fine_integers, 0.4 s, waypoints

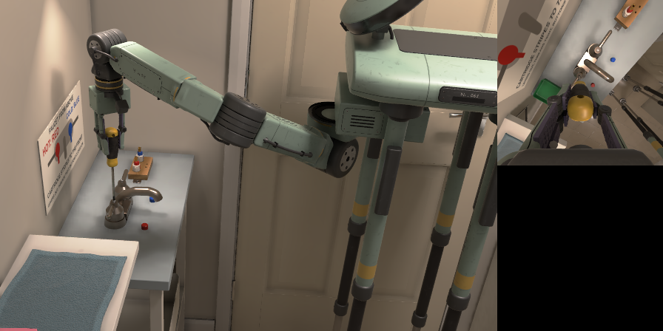R 758 82 237, 0 0 -100, -78 -63 0, 31. Camera 331 1394 954, 6 -87 -49, -99 -10 6
75834,8240,23659,-28355,13483,-43,3066

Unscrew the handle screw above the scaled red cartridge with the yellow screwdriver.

75742,8292,24348,-22595,21799,78,2137
